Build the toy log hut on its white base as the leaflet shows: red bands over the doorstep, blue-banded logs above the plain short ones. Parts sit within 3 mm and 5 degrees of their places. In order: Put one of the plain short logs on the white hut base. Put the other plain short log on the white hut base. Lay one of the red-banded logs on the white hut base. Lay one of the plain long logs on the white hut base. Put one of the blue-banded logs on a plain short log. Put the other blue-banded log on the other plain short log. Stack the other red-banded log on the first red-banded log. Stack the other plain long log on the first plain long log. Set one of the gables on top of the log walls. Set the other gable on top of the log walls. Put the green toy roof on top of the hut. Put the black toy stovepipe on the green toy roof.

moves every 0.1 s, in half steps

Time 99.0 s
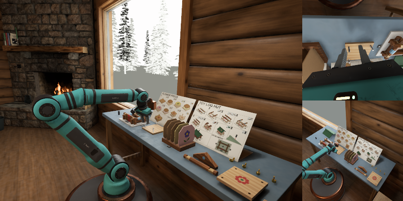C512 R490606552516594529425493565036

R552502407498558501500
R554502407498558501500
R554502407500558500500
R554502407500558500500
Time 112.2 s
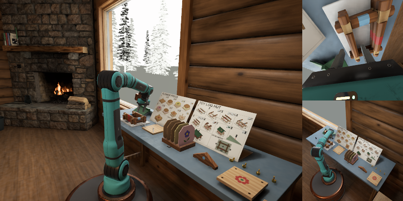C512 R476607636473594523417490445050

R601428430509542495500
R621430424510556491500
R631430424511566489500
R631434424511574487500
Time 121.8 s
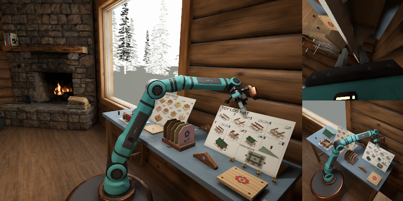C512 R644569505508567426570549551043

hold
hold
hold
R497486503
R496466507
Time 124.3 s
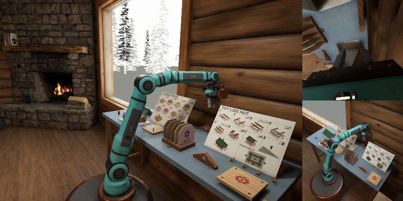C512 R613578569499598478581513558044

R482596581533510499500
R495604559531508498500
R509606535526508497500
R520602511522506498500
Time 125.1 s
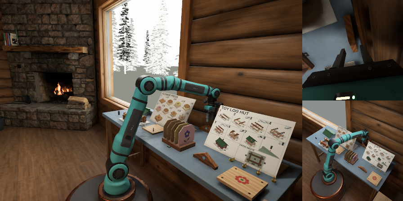C512 R617608577499600500584500554044

hold
hold
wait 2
R498510501
R498524499
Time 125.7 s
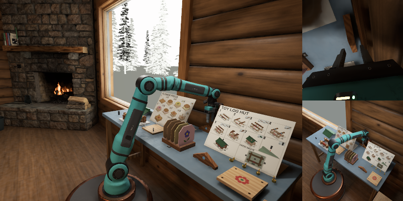C512 R617609577500600500584500554044

R498540499
R498548499
R498554501
R498554501
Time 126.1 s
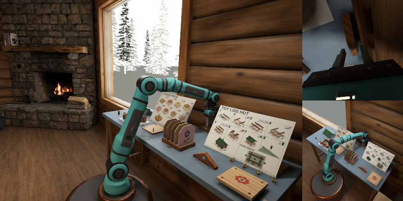C512 R617617577500600500584500554044

R498548501
R498540501
R498526501
R496516501
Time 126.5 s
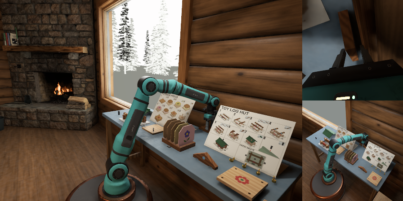C512 R617625577500600500584500554044

R496506501
hold
hold
R498498499500500500460
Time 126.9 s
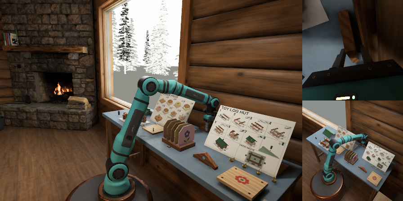C512 R617626577500600500584500554044

R498498499500500500460
R498498501500500500460
hold
R498496501
hold
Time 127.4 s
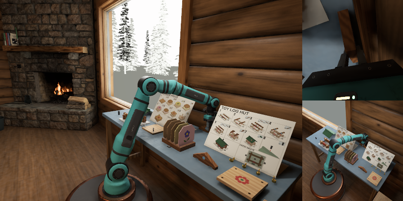C512 R617626577499600500584500554023

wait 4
R498496499
hold
hold
R498470501
R498442501
R498406501
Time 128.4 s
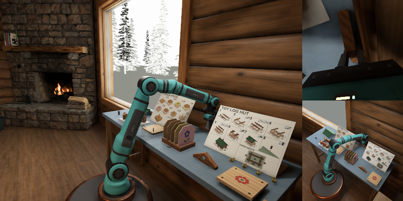C512 R617623577500600500584500554023

R496390499
R498388501
R498396501
R498404501
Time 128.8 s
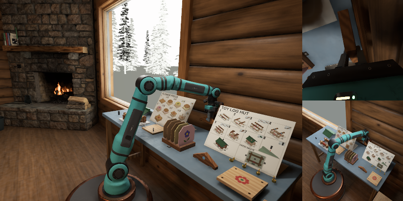C512 R617605577500600500584500554023

R496406501
R493410504
R486414510
R478410518
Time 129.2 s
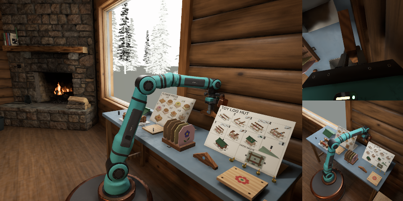C512 R617590578500600500584500554023

R467398525
R456378528
R443362528502496499500
R429356527502486499500
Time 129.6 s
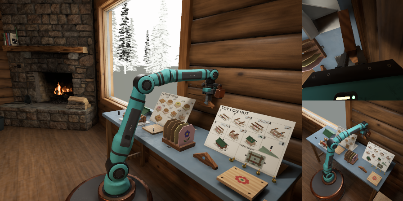C512 R610570582500600500584500554023

R412360526500476500500
R387384526500468500500
R365414528501462502500
R347454531501456502500
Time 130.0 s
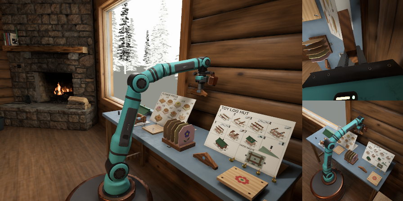C512 R593550587500600501574499568023

R337488533501452502500
R335518534500446500500
R337536533500444500500
R341550532500442500500
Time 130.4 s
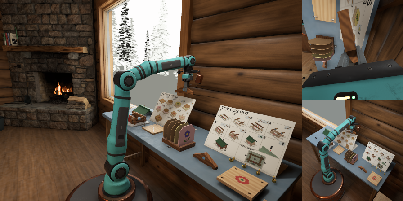C512 R566551593500600500550500587023

R343560532501440502500
R347568532501438502500
R349572532502438501500
R352576533502438501500
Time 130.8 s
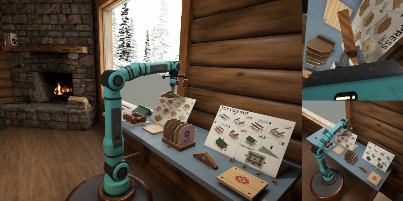C512 R539562599500600500516500599023

R352578535502438501500
R355580537500440500500
R357582538500442500500
R358584540501446502500
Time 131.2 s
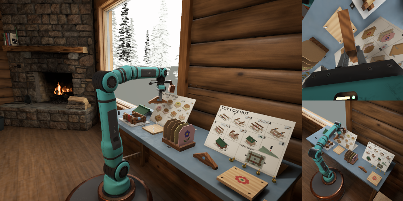C512 R515575605500600499480501598023

R359584544502448501500
R360584548502452501500
R363582553502458501500
R378582553501466502500
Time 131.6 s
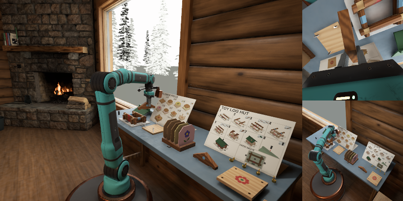C512 R491590613501600500452501588023

R397580550501472502500
R427574538501482502500
R457564524
R480540511
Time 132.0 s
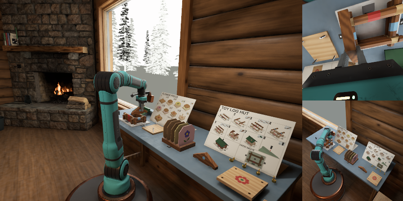C512 R477603621500600499441501581023

hold
hold
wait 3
R501500498
hold
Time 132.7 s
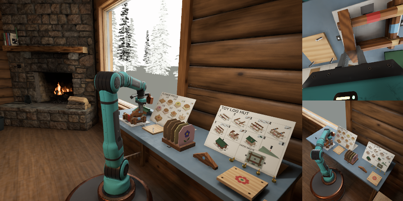C512 R476605621500600500441500581023

R501500498
hold
hold
R499500498
R499504498
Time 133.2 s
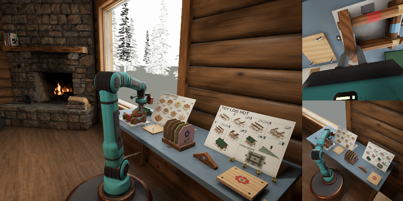C512 R476606621500600500441500581023

R498508499
R498510499
R498510499
R499510498
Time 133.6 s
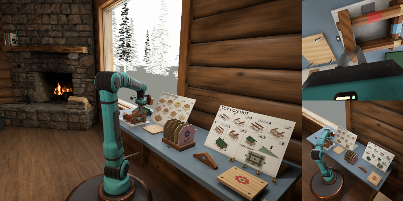C512 R476608621500600500441500581023

R499510498
R499510498
R499510498
R499510498
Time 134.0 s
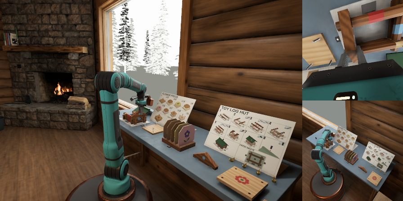C512 R476610621500600500441500581023

R499508498
hold
hold
hold
R499498498500498500512
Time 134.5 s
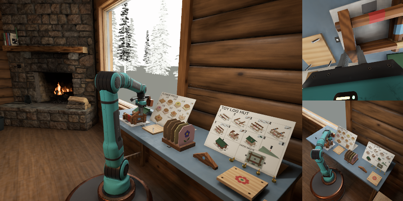C512 R476611621500600500441500581023

hold
hold
hold
R499482498
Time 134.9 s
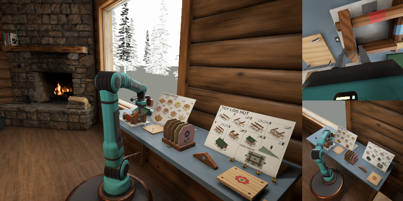C512 R476611621500600499441500581035

R499454498
R508432498502502499515
R524424496
R552428484501504498500
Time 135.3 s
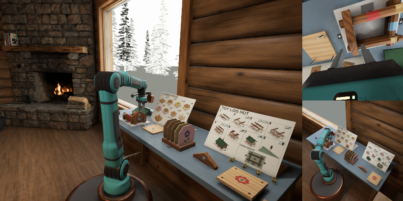C512 R478601621500600500441500581050

R584432465498510494500
R611436442499516490500
R628442420499522488500
R634446406498524484500
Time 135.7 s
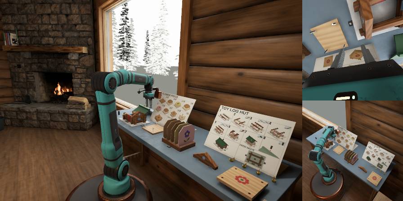C512 R497590611505600500449502586050

R635452400497528482500
R636454396494530479500
R635454394494534477500
R635454394492536477500
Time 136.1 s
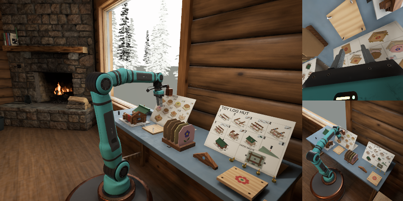C512 R520582594515599496466509594050

R635454392489538476500
R635454392488540476500
R634452390485540475500
R632452390486542477500
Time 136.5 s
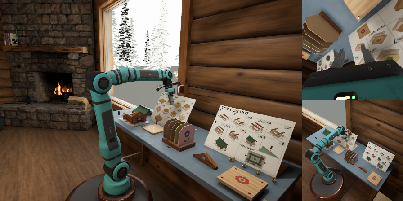C512 R543575576525596485491518598050

R632450390484542477500
R632450390482542478500
R633450392478542479500
R633450392478542479500
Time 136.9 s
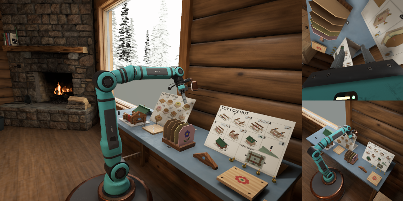C512 R565566557530590469518527595050

R633452394476542481500
R636454396477542483500
R636456397476542486500
R637458399476540488500
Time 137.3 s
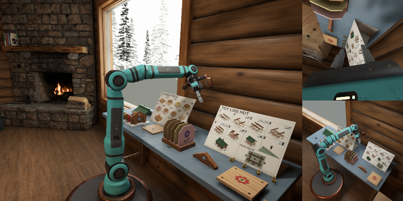C512 R588559539527583451542536583050

R637462401477538490500
R638464405477534492500
R641470409478532494500
R642476412478530495500
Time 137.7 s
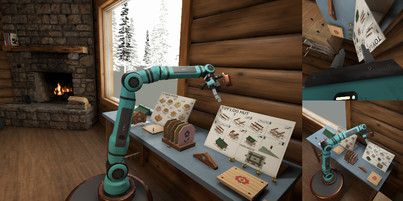C512 R612553523518575437560543568050

R645484416481528497500
R641496425482524496500
R633510440485520498500
R611522458489514497500
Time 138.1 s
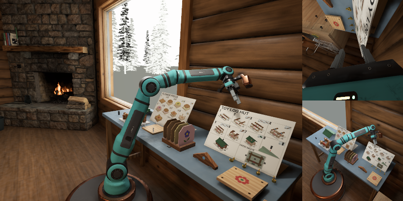C512 R636553511509569428569548555050

R584530480491508498500
R550528493
R523516500
hold
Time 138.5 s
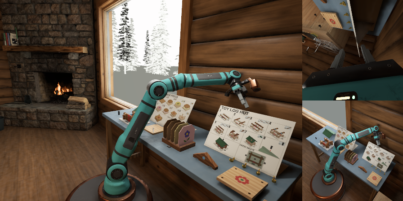C512 R645558509508567426570549552050

hold
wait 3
R494496502
hold
hold
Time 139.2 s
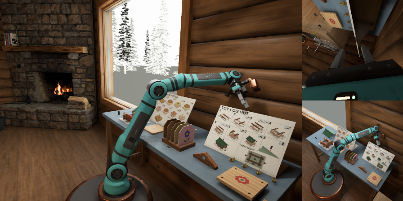C512 R645558509508567426570549552050

hold
hold
R498506499
R498516494
R500530492
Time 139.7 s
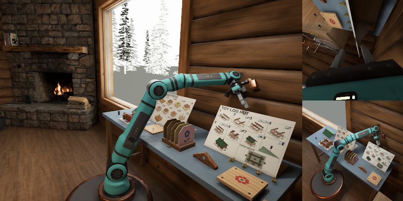C512 R645559509508567426570549552050

R499538488
R499540488
R497538488
R497530490
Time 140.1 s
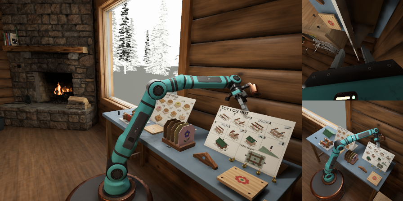C512 R645566507508567426570549552050

R498524492
hold
R498506499
hold
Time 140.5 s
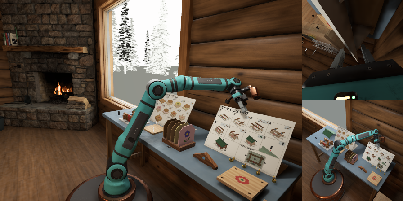C512 R645569506508567426570549552050

R496498501500500500460
R498496501500500500460
R498496501500500500460
hold
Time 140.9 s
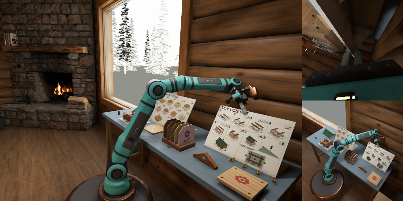C512 R645569506508567426570549552003

hold
hold
hold
hold
R489496505
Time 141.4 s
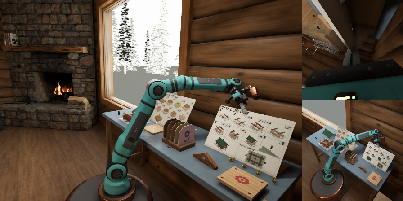C512 R645569506508567426570549551003

R480494511
R472494520
R470494527
R467496532502502499500
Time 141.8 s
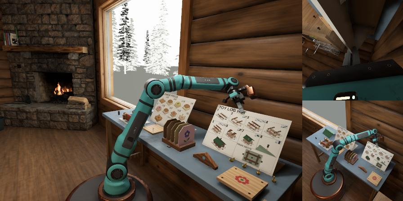C512 R641569509508567426570549552003

R466496536
R465496538
R466496542
R464496545
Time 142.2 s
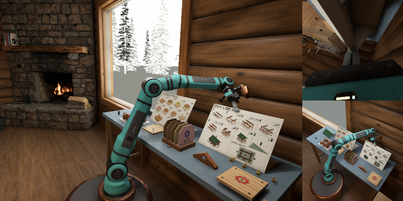C512 R636569516508567426570549551003

R463496547
R461496548
R461496550
R461498548
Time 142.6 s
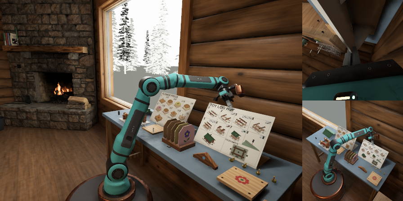C512 R630569524508567426570549551003

R463496549
R463496547
R465496547
R464498545
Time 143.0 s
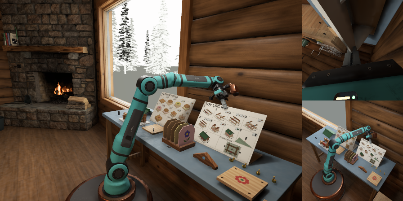C512 R624569532508567426571549551003

R467498540
R470498537
R472496534
R475496530
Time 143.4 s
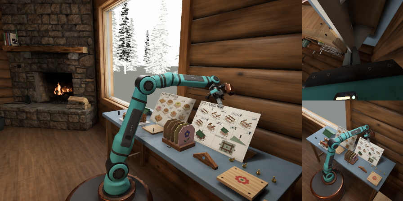C512 R620569538508567426570549551003

R478496527
R486496516
hold
hold
hold
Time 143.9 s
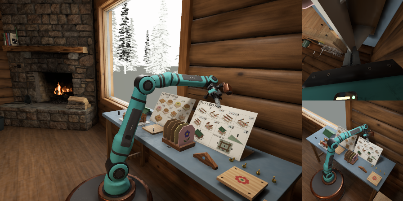C512 R618569541508567426570549551003

R496496501502500499540
R496498501502500499540
R496498501500500500535
hold
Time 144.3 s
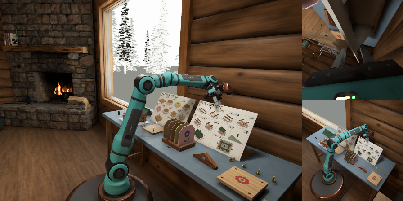C512 R618569541508567426570549552050

hold
R498496499
R497484503
R496466509
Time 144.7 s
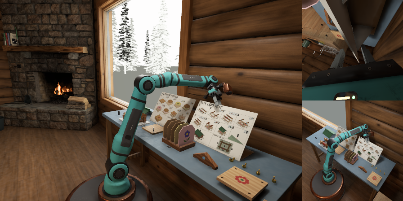C512 R618569541508567426570549552050

R496448516500500500493
R494442516
R491438515
R489440511
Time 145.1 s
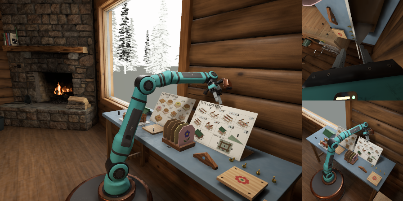C512 R618560544508567426570549552043

R477444498502500499500
R458456474503502497500
R439480442509502495500
R426512410515504494500
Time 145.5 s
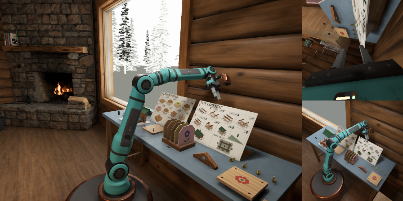C512 R612553540508568427571547552043

R427544389521506492500
R433570381525506491500
R440584384528506490500
R442592385530508490500
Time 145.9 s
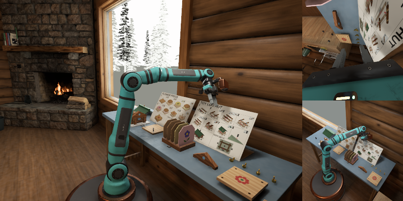C512 R601563521509577437575536555043

R440592385532508489500
R437590387532508489500
R431586390532508487500
R426584392532508487500
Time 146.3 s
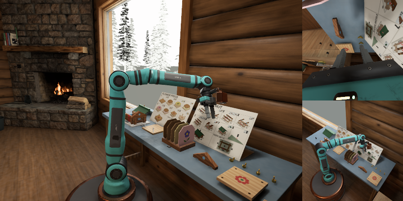C512 R590579501511587452579521557043

R424586394530508488500
R426588393528508488500
R434590400524506489500
R445590409519504493500
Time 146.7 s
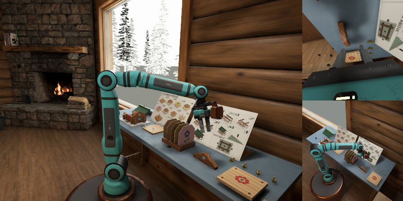C512 R578595483516593467583505555043

R461580430513504494500
R478568450
R490546470
R496524485
